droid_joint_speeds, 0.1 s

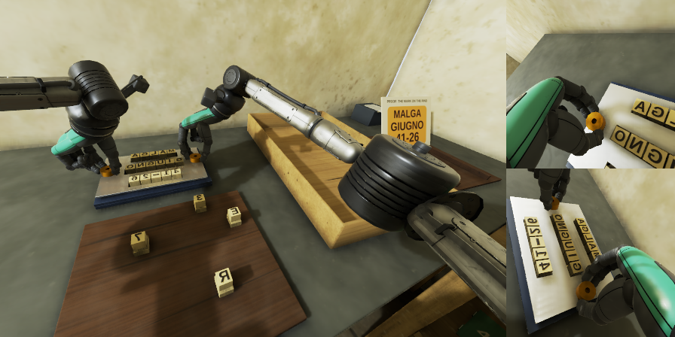R joints 110 10 -74 42 101 -69 -26, 723 11 44, -12 8 -99, 54 84 1, 26, tips 15 23 124, 24 65 126, 6 64 126, -9 40 66, -21 39 60. L joints 131 33 -108 87 70 -93 118, 679 203 46, 13 -6 -99, -43 -90 0, 24, tips 15 -27 124, 24 -66 125, 6 -66 125, -10 -40 65, -21 -39 59. Torso joints 78. Base. Head -13 14. Camera 260 -21 329, 79 -22 -58, -21 -97 9

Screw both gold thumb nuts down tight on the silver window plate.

[0.00, -0.01, 0.00, -0.01, 0.00, 0.00, 0.00, 0.92, 0.005, 0.086, -0.031, -0.006, -0.045, -0.014, 0.000, -0.045, -0.017, -0.004, -0.001, -0.020, 0.000, -0.002, -0.019, 0.00, 0.00, 0.00, 0.00, 0.00, 0.00, 0.00, 0.92, -0.004, 0.013, 0.003, 0.000, 0.000, 0.000, 0.000, 0.000, 0.000, 0.000, 0.000, 0.000, 0.000, 0.000, 0.000, 0.000, 0.000, 0.000, 0.00, 0.00, 0.00]
